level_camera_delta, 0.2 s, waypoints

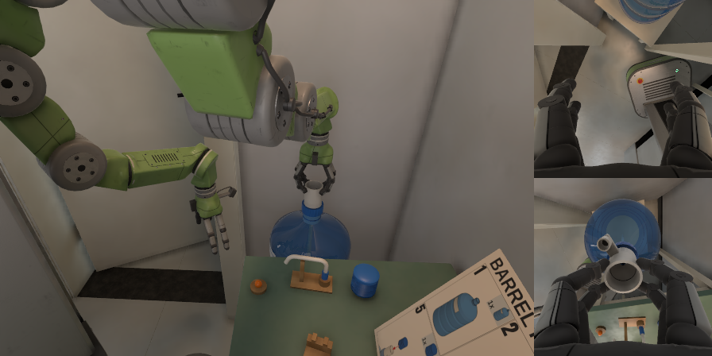R 132 531 779, 1 100 0, 97 -1 -22, 35, tips 19 -25 145, 18 26 146, -18 25 146, -18 -24 146. L -179 660 725, 0 100 0, 47 0 -88, 126, tips 18 74 147, 18 -74 147, -18 -74 147, -18 74 147. Base. Camera 636, -1 54 84, 100 1 0

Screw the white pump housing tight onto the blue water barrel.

R499502499500500500485t499522492i503467486m503467485r503532487 L500500500500500500500 B500500500
